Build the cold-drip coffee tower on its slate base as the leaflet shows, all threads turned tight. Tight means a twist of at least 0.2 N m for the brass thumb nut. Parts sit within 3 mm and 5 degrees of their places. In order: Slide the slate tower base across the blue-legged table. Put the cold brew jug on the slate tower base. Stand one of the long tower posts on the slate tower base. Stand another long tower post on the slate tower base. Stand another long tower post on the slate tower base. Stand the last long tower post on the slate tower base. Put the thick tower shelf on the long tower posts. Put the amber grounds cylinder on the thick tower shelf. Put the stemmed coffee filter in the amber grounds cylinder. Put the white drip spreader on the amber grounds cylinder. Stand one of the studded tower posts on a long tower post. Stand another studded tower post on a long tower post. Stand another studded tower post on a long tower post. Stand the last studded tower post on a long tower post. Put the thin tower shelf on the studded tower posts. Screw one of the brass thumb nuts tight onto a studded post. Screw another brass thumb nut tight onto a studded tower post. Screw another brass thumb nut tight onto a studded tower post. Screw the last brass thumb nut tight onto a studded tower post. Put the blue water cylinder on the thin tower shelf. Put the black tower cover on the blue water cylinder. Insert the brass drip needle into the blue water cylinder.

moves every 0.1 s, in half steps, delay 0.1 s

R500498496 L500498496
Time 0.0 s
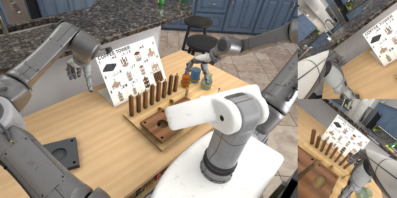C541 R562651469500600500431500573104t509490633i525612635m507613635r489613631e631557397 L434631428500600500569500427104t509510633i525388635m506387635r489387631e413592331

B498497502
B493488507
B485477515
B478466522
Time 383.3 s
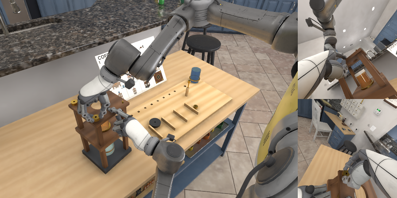C541 R457628375500600500406500467014t516536633i525567634m506566634r489547560e544559444 L472646380425549544542587476000t527415602i531381631m505456570r489460563e503647266

R500502500500538500500t498523491i498487495m500491496
R500500498500578498500t498523491e475522471
R500500496500600498500t498523491
R500500496502606500500t498524491e450518434
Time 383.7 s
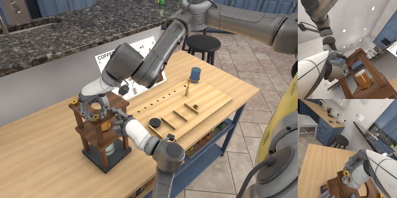C541 R457628375501600499401501513014t516536633i526566634m506565634r489547560e540563439 L472646380425549544542587476000t527415602i531381631m505456570r489460563e503647266

R502500496502606500500t498524490
R504502496502606500500t498520493i498490497m500493497e447516414
R502502496502606500500t499508498i499496499m500497499e449510408
R502504496504602498500t500499500i500501500m500501500e451480400 Li497520505e496500502
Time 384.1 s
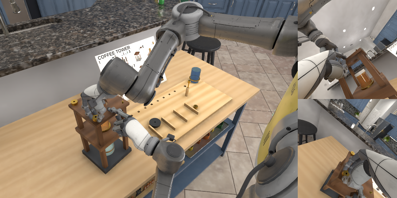C541 R457628374499600498438501578014t516536633i526567634m506566634r489547560e530566423 L472646380425549544542587476000t527415602i531381631m505456570r489460563e503647266

R502502496504568498500e464464425 L500508500
R500502498502524498500t500499500e485466466
R502500502500464500500i499500500m500501500
R506498504500414500500t500498500i500502500m500502500
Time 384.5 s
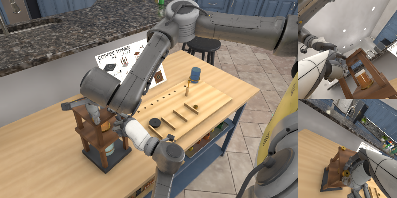C541 R457629374500600500446500584019t516533634i526569635m506568634r489547560e527560417 L472646380425549545542587476000t527415602i531381631m505456570r489460563e503647266

R506496504500390500500t499496500i500504500m500504500
R504496502500384500500
R500496502498384500500t500497500r500499502 L500506498
R498496500498384500500t500500501i500501501m500501501r500497511e554490576
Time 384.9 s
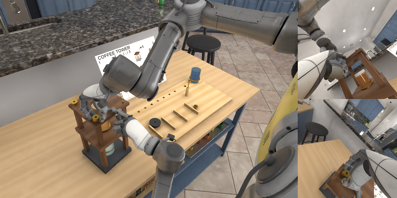C541 R457629374501600501401501517026t515529634i526572635m506572634r489546562e537558435 L472646380425549544542587476000t527415602i531382631m505456570r489460563e503647266

R500496502496384502500t501504501i500498501m500497501
R500496502496390502500i500497501e525446525
R500496502496426502500t501505500i500495500m500495500 Li498519505
R498496500t500503499i499498499m500499499
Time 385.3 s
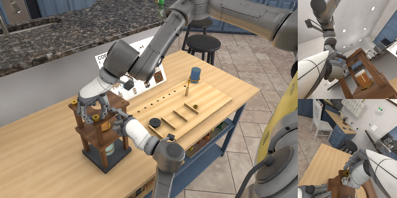C541 R457629375500600501410501456020t516533635i526570636m506568635r489544571e543549441 L472646380425549544542587476000t527415602i530382631m505456570r489460563e503647266

Rt501514496i499493498m500494498r500500498 Li499519505
R502498500498504500500t502523492i498490497m500491496r500500497
R502496500500542500500t503532487i498485495m500487494r500500497e498534504
R500496498500586500500t503530487r500500497
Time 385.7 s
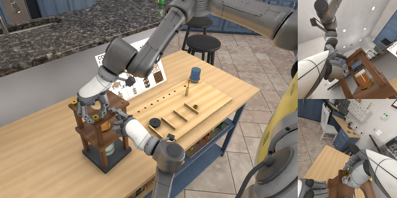C541 R457629375501600500406501465014t516536634i526567635m507566634r489544568e543552441 L472646380425549544543587476000t527415602i531382631m505456570r489460563e503647266

R500494498500610502500t503528488r500500497
R502494496502614502500t502525490i497487496m499489496r500500497e458524447
R502496494502616502500t502522491i497488496m499490496r500501497e446510422
R502496496502616500500t501517494i498491497m500492497
